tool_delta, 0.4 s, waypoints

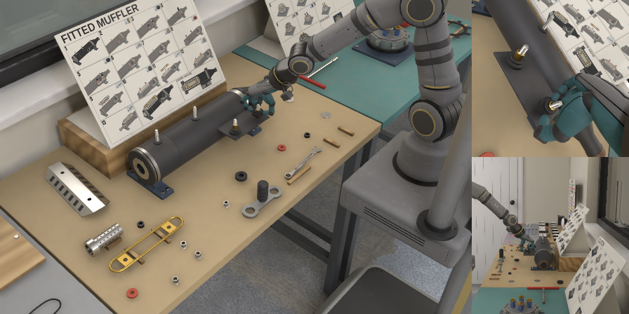R 59 915 1227, 0 100 -1, -92 0 38, 16, tips 14 19 91, 14 58 91, 5 37 55. Base. Camera 1828, 0 66 75, 100 0 0

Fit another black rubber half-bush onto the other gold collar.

R500499511500500500497t500501499i500496499m500500501 B500500500
